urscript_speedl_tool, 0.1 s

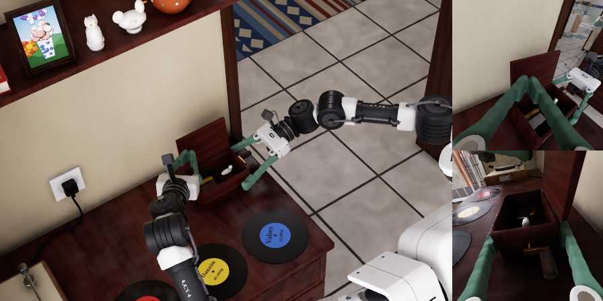R -79 1513 1310, -81 26 -53, -55 0 84, 109. L -190 1395 1262, 12 28 95, 99 0 -13, 0. Camera 2346, -5 74 67, 100 7 0

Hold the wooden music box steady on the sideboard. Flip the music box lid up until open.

speedl(in_tool([0.002, -0.004, 0.007, 0.00, 0.00, 0.00]), a=5) # right
rq_move(70) # right
speedl(in_tool([-0.001, -0.001, -0.002, 0.00, 0.00, 0.00]), a=5) # left
rq_move(255) # left
